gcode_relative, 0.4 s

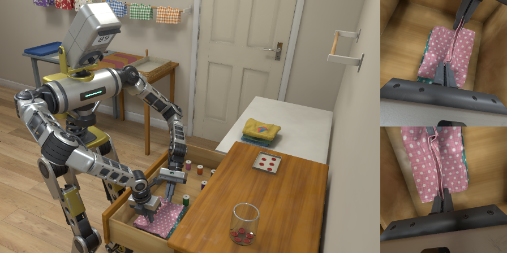R 461 -34 748, 5 23 -97, 96 26 12, 3. L 438 93 754, 25 -57 -78, -94 -33 -6, 3. Base. Camera 1135 -681 1644, -55 70 -46, 77 64 5

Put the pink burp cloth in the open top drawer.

T1 G91 G1 X17.8 Y5.0 Z-15.8 A1.2 B-3.9 C0.0 S1.9
T2 G91 G1 X22.9 Y5.4 Z-19.1 A2.7 B-3.8 C-0.2 S1.0
